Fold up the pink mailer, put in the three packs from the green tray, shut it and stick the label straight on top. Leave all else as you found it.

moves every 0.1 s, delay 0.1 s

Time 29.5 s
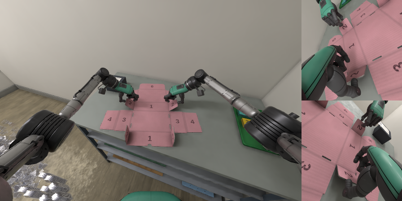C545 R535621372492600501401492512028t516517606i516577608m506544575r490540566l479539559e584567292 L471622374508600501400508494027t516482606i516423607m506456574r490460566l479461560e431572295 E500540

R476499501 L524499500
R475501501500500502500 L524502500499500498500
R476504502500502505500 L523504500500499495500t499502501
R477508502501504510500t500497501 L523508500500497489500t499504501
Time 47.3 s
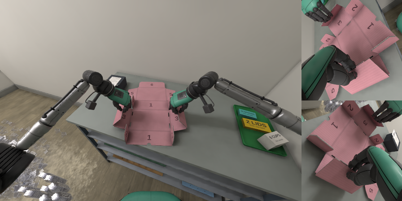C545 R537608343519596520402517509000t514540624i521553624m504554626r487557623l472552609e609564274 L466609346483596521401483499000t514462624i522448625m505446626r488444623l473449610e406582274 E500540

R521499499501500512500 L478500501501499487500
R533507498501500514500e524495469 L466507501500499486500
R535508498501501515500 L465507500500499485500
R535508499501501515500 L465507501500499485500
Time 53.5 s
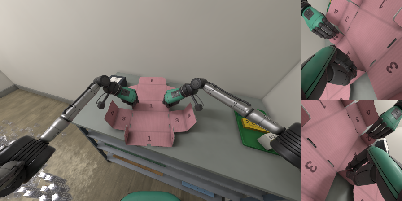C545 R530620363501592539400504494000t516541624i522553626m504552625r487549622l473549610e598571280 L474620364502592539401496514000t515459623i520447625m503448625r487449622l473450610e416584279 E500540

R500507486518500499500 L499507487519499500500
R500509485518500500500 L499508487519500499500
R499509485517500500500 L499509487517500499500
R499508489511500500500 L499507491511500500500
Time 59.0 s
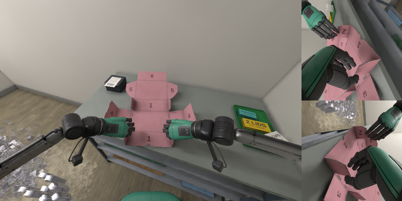C545 R529617319503581559400506496019t515531624i521564626m504565625r488565622l473567610e623563251 L471617321503581559401494513019t515469624i521436625m504435625r487435622l473433610e387578240 E500540

R499513507 L500513507
R500505502t500499500 L500505502
hold
Rt500504500i500496500m500497500r500497500l500497500 Lt500498500i500503500m500502500r500503500l500504500
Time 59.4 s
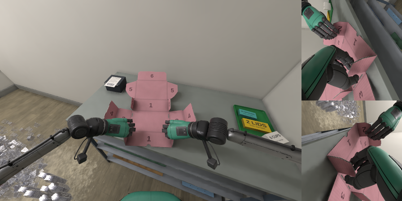C545 R529620321502581559400506496020t515529625i521564626m504564625r488565622l473567610e621565252 L471620323503581559401494513020t515471624i521436626m504435625r487436622l473433610e388580241 E500540

Rt500506500i500494500m500495500r500495500l500494500 Lt500496500i500506500m500504500r500505500l500506500
Ri500494500r500495500 Lt500496500r500505500l500506499
Rt500506500i500494500m500495500r500495500l500494500 Lt500496500i500506500m500504500r500505500l500506499
Rt500505500i500494500m500495500r500495500l500494500 Lt500496500i500506500m500504500r500505500l500506500
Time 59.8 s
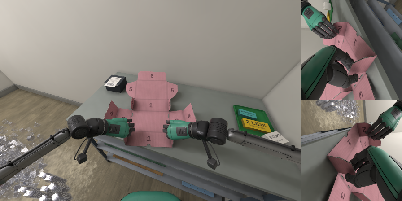C545 R529620321503581559400506496008t515535625i521558626m504559625r488560622l473561610e621565252 L471620322503581559401494513011t515467624i521442626m504439625r487441622l473440609e388580241 E500540

Rt500505500i500494500m500495500r500495500l500494500 Lt500496500i500506500m500504500r500505500
Rt500505500i500494500m500495500r500495500l500494500 Lt500496500i500506499m499504500r500506500l500505500
Rt500501499i500498499m500495500r500495500 Lt500495500m499504500r500505500l500504500
Rt501510497i499493498m500499499r500493500l500495500 Lt499500500i499502499m500505500
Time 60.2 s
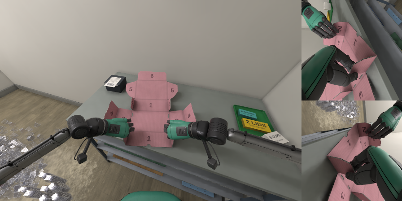C545 R529620321502581559400506496000t515538625i522554627m504553625r488554622l472553610e622565252 L471620322503581559401494513003t515463625i522447626m504444625r487448622l472446609e388580241 E500540

Rt502525489i498486494m501496497 Lm500505500
Rt505537480i498479490m501493495 Lt500492497i499505498m500501499r501503500l500503500
Rt505538478i498476488m501491495 Lt503476490i499512495m500503497
Ri499475488m500490495r501493497 Lt505463482i499519491m501506496
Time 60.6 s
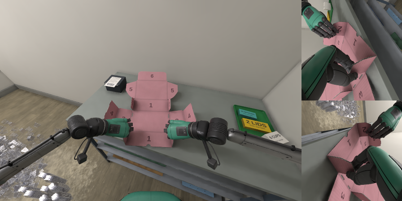C545 R529620321502581559400506496000t515542624i521554626m504553625r487549622l472550610e621565252 L471620322503581559401494513000t515461624i521447626m504448624r488451622l472449610e388580241 E500540

Rt505536479i498475487 Lt505462479i498523489m501508496
R500500501499500500500 L500500501499500500500t505464480i498524488r501506497
R500500505493501500500r501498499 L501500505493500500500m500509495r501507496
R499500509486501500500r500501500 L502500509486500501500t505466481
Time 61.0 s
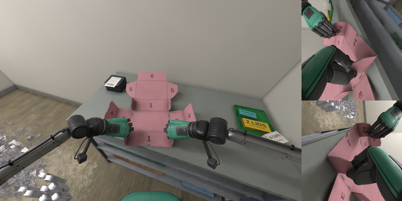C545 R529620321502582558400506496000t516542624i522554626m503553624r488545621l472550610e621565252 L472620323503581558401494513000t516458623i522446626m504447624r488452622l472449609e388580241 E500540

R500499512482500500500 L501500512482500501500t504466480i497525487m501510495r500503499
R500500513481500500500 L501500513481501501500r500500501
R501501514481500500500r501498499 L500501513481500501500
R501502514481500500500 L501502513481500501500
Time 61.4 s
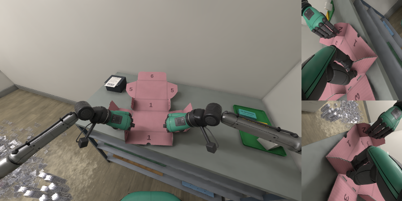C545 R528620325502593538400504495000t516542624i522554626m503553624r488546621l472550610e618566260 L472620326502593538401497515000t516458623i521446626m505447624r488455621l472450609e393583251 E500540

R502503514481500501500e486503522 L500503514480500501500t504466481r500499500
R502504514480500501500 L500504514480500501500
R502505514480501500500 L500505513480500502500
R501506514480501500500 L500506513481500502500r500501499
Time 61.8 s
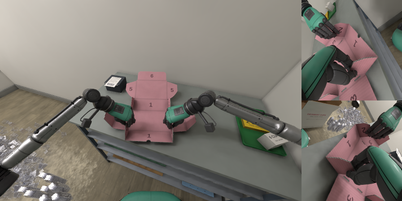C545 R528619329500600510400500494000t516542624i522554626m503553624r488545620l472550610e611567270 L472619331501600510401500515000t516458623i521446626m505447624r488454621l472450609e403585266 E500540

R501507514481500500500t504536479i497475487r499500500 L500508513481500502500
R502508513482500500500 L500508512482500501500
R501507508488500500500 L500507507487500501500
hold
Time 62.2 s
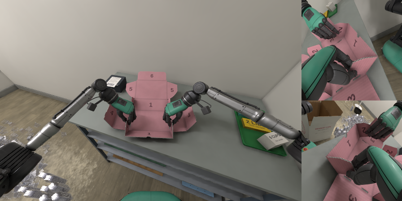C545 R528620333499599487400498494000t516542624i521554626m503553624r487546620l472550610e603569277 L473620335500599487401502515000t516458623i521446626m505447624r488454620l472450609e411583276 E500540

R501505500
hold
Lm499511494r500500501
hold
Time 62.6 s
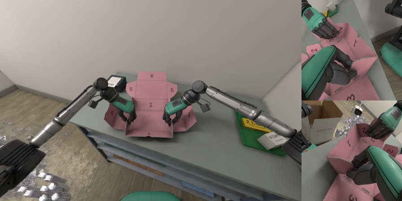C545 R528620333498599487400498494000t516542624i521554626m503553624r487546621l472550610e603569278 L473620335500599486401502515000t516458623i521446626m505447624r488454620l472450609e411583276 E500540

R501508504t502530485i498478490m502491496r501501501 L500508503t503472486i498520490m500509495r500499501
R500511510t501526488i498481491m502493496 L501512509t502477489i498518492m502507496r500498501
R500516514t501522490i498483492r500501501 L501516513t502480492i498516493m502506497
R501520515t500519492i498484493m500493497 L500520514t501483493i498514494
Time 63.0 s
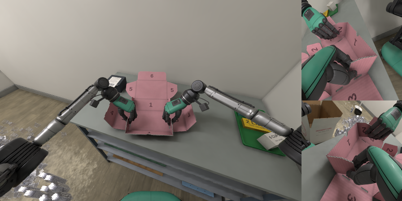C545 R528621335498599486400497494000t516542624i522554626m504554625r488548622l472550610e602570279 L473621337500599486401502515000t516458623i524447626m505446624r488452622l472450609e412583278 E500540

R502522514t500517493i499485494m500493497r500498499 L499523512t500485494r500502499
R501523511t500515494r501498499 L500524509t502486495
R500519507m501493496 L500519505t502487495i498512495m500506496r500501499
R500512502t500514495i500486495 L500513501m500505497
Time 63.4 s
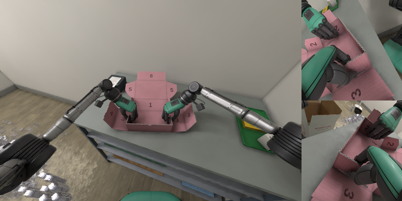C545 R528628340498599486400497494000t515541624i520553626m504554625r488547621l472550610e596572281 L474628342500599485401502515000t515460624i522448625m505447624r488454621l472450609e417583280 E500540

R501507500i500488495m500495497
R501507500500500499500
Rm500496498 Lt502487495
hold
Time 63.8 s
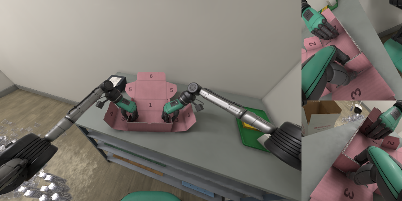C545 R528628341499599486400498494000t515540624i521553626m504553625r488547621l472550610e596572282 L474628342500599486401502515000t515460624i521447625m505447624r488453621l472450609e418583281 E500540

Ri499489496 Lt502487496m500504498
Lt501491497i500508497m500503499
L499505500t500497499i500502499m500501499
L498499500502500500500t500501500i500499500m500499500l500499500
L497484502507498500500t500501500i499498500m500498500r500498500l500498500
L496469508513497500500t500502500i500498500m500498500r500497500l500497500
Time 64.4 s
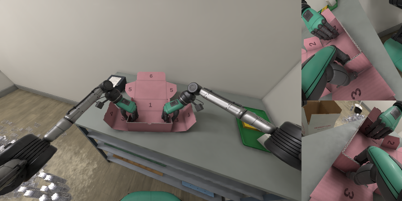C545 R528628340499599486400498494000t515540624i521553626m504554625r488547621l472550610e596572282 L473626342500599489401501514002t515462624i521445626m505445624r488453621l472449609e416583279 E500540

L497464520516497500500t500502500i500499500m500498500r500496500l500497500
L498469530516498499500t500506500i500493499m500494500r500492500l500494500
L501475538515499499500t500509500i500488499m500490500r500483501l500488500
L502480540515500499500i500489499m500491501r500486501l500489500
